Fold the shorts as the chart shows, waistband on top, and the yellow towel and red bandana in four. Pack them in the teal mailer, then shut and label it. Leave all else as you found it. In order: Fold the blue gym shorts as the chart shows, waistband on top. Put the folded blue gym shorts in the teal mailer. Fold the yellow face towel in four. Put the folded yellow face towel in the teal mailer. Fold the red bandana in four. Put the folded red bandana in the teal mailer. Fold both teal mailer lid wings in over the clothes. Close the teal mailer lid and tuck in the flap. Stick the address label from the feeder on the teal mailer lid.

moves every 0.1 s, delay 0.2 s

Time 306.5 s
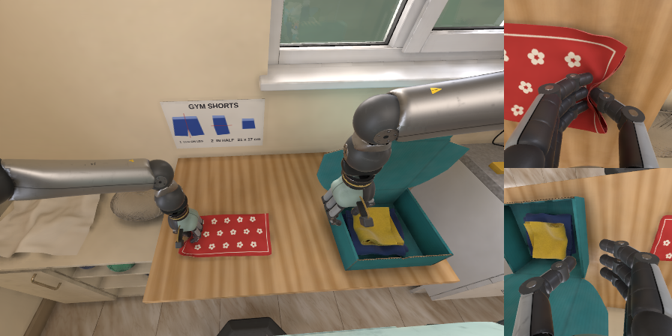C548 R561621323517598501402517494033t500474645i523525647m500525647r477525647e610518301 L445673331504600499400503496001t500511645i523498646m500493647r477497646e386562303

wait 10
L500501498
L501498498
L502494499m500508497
L504490499
L506485499500500501500
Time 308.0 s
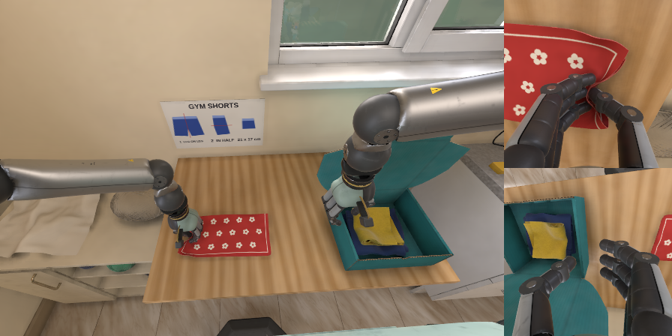C548 R561621322517598500402517494033t500474645i523525647m500525647r477525647e610518301 L445672331504600499400504496000t500509644i523501645m500491648r477500644e386562303

L508482499500500502500
L512480500500500503500
L515478500500500503500
L518475500500500503500
L521474500499500503500e522483515
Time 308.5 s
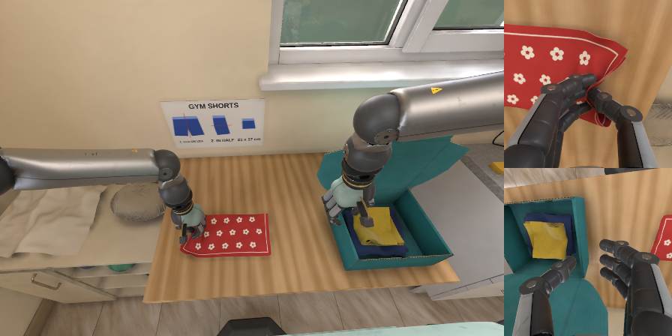C548 R561621322518598501402518494033t500474645i523525647m500525647r477525647e610518301 L450663331501600499400501496000t500508644i523501645m500491648r477500644e389558305

L525476500499500503500e529476519
Re499500501 L528478501500500504500e535476518
L532482501500500505500e544476519
L534486500499500505500e549474517
L534490500499500505500e551478514
